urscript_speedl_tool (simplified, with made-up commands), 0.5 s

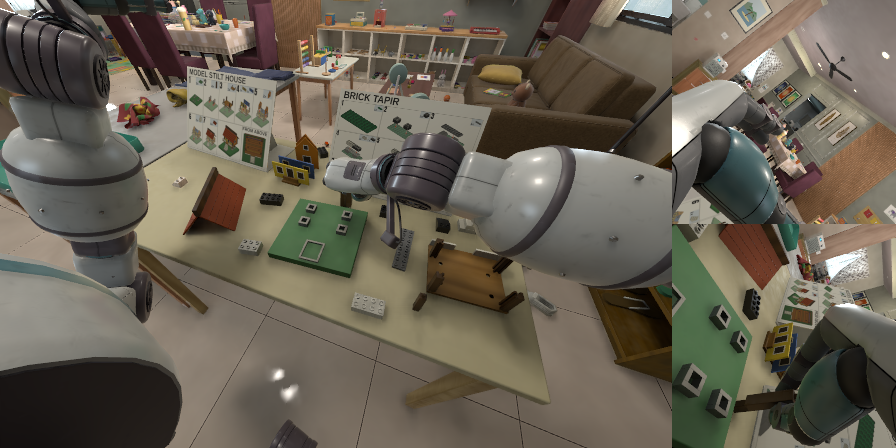R 35 344 422, 13 77 62, -90 -16 40, 0, tips 21 44 153, 24 72 155, 9 55 79. L -370 18 559, 31 -4 95, 94 18 -30, 119, tips 21 13 152, 30 -130 154, 6 -130 154. Base. Head 34 48. Camera 456, 0 74 67, 100 0 0

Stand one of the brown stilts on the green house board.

right: speedl(in_tool([0.012, -0.004, 0.013, -0.05, 0.02, -0.03]), a=5)
right: rq_move(255)
right: set_thumb([0.000, 0.000, 0.000])
right: set_index([0.000, 0.000, 0.000])
right: set_middle([0.000, 0.000, 0.000])
left: speedl(in_tool([0.000, 0.000, 0.000, 0.00, 0.00, 0.00]), a=5)
left: rq_move(0)
left: set_thumb([0.000, 0.000, 0.000])
left: set_index([0.000, 0.000, 0.000])
left: set_middle([0.000, 0.000, 0.000])
set_base([0.000, 0.000, 0.000])
set_head([0.00, 0.00])
